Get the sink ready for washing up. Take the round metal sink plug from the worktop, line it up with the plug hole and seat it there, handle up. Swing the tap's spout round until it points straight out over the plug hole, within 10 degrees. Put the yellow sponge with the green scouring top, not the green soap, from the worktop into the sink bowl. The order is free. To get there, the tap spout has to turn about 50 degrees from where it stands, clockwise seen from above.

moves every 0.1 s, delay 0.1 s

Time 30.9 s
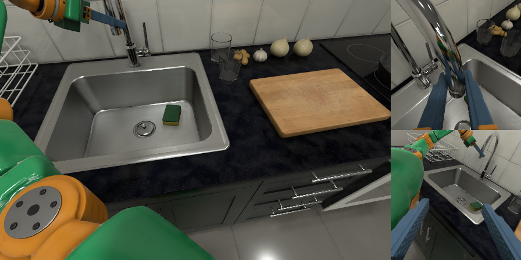C551 R536532258428530562560484578080e591562212 L449546383545553572585500447023e420543298

hold
hold
L499504498499500501537
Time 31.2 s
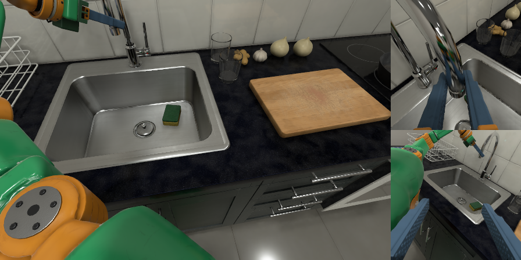C551 R536532258428530562560484578080e591562212 L448546383545553572585500447023e420543298

hold
hold
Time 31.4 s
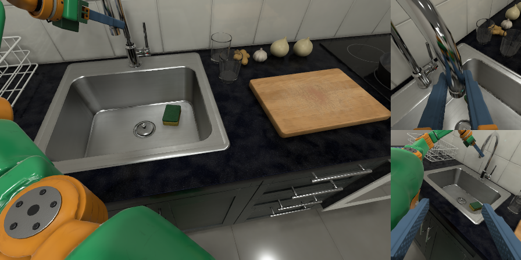C551 R536532258428530562560484578080e591562212 L448547383545553572585500447024e420543298

hold
L500499497
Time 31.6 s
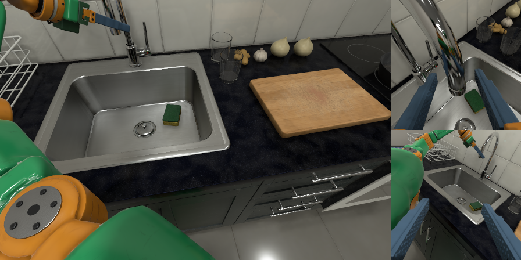C551 R536532258428531562560484578080e591562212 L448547383545554571585500447060e420543298

L496498491
L491497483
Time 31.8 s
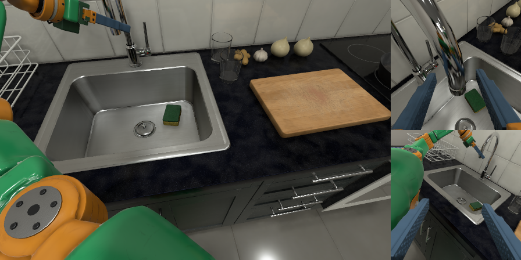C551 R536532258428531562560484578080e591562211 L448547383545554571585501447060e420543298

L484496474
L480496467
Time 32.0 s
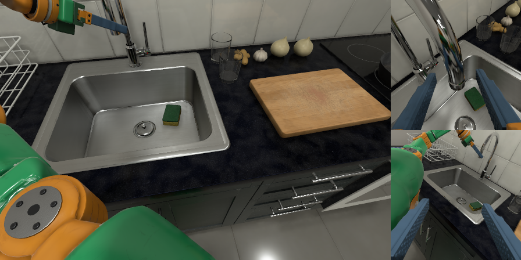C551 R536532258428531562560484578080e591562211 L446547380544554571585501447060e418543295

L479496465e487504474
L481497467e490506477
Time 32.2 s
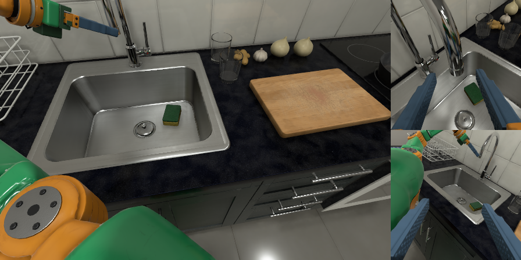C551 R536532258428531562560484578080e591562211 L442546373544554572585501447060e414543289

L486497474
L491498481
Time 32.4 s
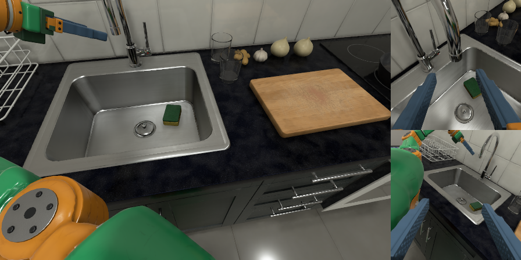C551 R536532258428531562560484578080e591562212 L438545366544554572585501447060e412545284

L495499490
L499500496
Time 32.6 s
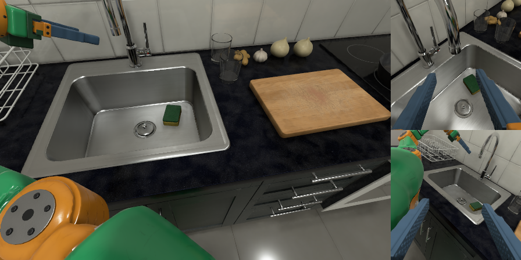C551 R536532258428531562560484578080e591563212 L436545362544554572585501447060e411546281

hold
hold
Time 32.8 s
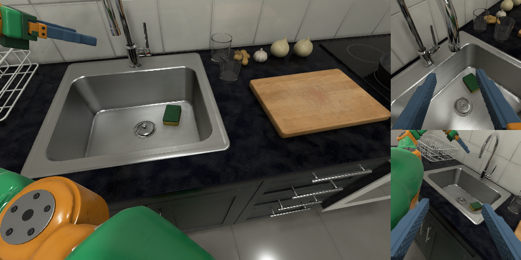C551 R536532258428531562560484578080e591563212 L435545362544554572585501447060e411546280

hold
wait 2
L501499498
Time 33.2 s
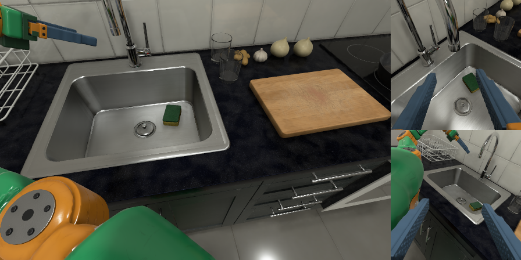C551 R536532258428531562560484578080e591563212 L435545362544554571585501447060e411546280

hold
hold
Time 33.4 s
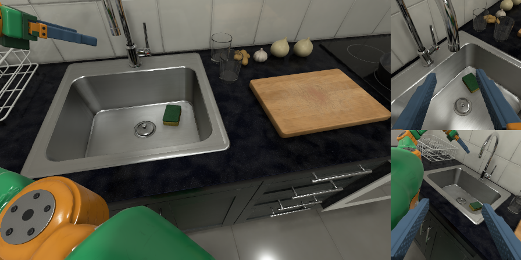C551 R536532258428531562560484578080e591563212 L436545362544554571585501447060e411546280

hold
hold
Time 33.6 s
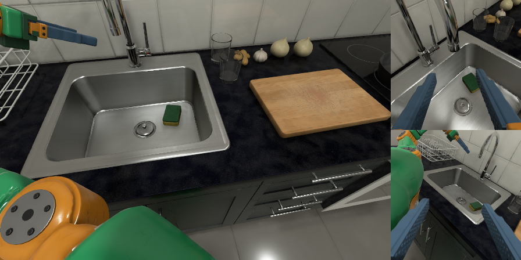C551 R536532258428531562560484578080e591563212 L436545362544554571585501447060e411546280

hold
hold
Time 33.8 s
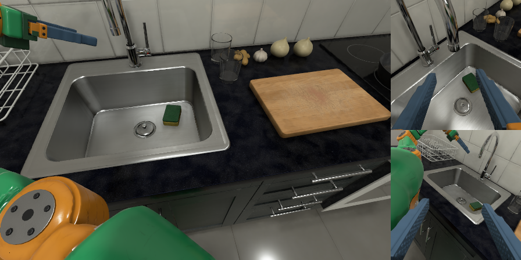C551 R536532258428531562560484578080e591563212 L436545362544554571585501447060e411546280

hold
hold
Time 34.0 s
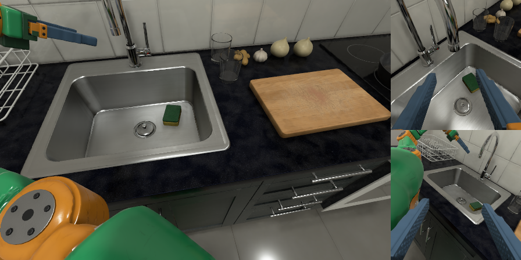C551 R536532258428531562560484578080e591563212 L436545362544554571585501447060e411546280

done
